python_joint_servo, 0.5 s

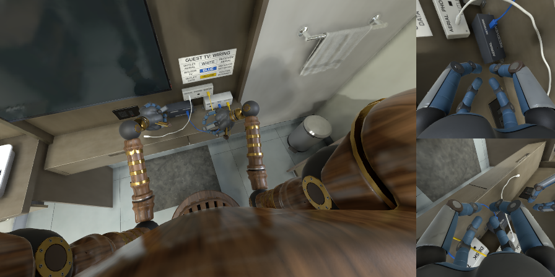R joints 1 -4 11 115 48 -97 -25, 555 -133 89, 26 69 -68, 82 22 53, 32, tips 0 -25 179, 25 0 179, 0 26 179, -25 0 179. L joints 17 -4 -21 121 19 -68 19, 679 103 152, 71 -37 -60, -71 -39 -59, 31, tips 0 25 179, 25 0 178, 0 -25 179, -25 0 178. Torso joints 376. Base. Camera 95 -17 871, 44 -12 -89, -26 -97 0
right.servo_j([0.014, -0.077, 0.185, 2.008, 0.833, -1.695, -0.434])
right.gripper.move(0.032)
right.move_thumb(0.000, -0.025, 0.179)
right.move_index(0.025, 0.000, 0.179)
right.move_middle(0.000, 0.026, 0.179)
right.move_ring(-0.025, 0.000, 0.179)
left.servo_j([0.298, -0.070, -0.363, 2.103, 0.339, -1.186, 0.332])
left.gripper.move(0.031)
left.move_thumb(0.000, 0.025, 0.179)
left.move_index(0.025, 0.000, 0.178)
left.move_middle(0.000, -0.025, 0.179)
left.move_ring(-0.025, 0.000, 0.178)
torso.move(0.376)
base.move(0.000, 0.000, 0.000)

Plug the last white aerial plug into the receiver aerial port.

right.servo_j([-0.115, -0.066, 0.030, 2.009, 0.716, -1.544, -0.245])
right.move_thumb(0.000, -0.026, 0.179)
right.move_index(0.026, 0.000, 0.179)
right.move_middle(0.000, 0.026, 0.178)
right.move_ring(-0.026, 0.000, 0.179)
left.servo_j([0.449, 0.031, -0.164, 1.956, 0.743, -1.501, -0.194])
left.gripper.move(0.032)
left.move_thumb(0.000, 0.026, 0.179)
left.move_index(0.026, 0.000, 0.179)
left.move_middle(0.000, -0.026, 0.179)
left.move_ring(-0.026, 0.000, 0.179)
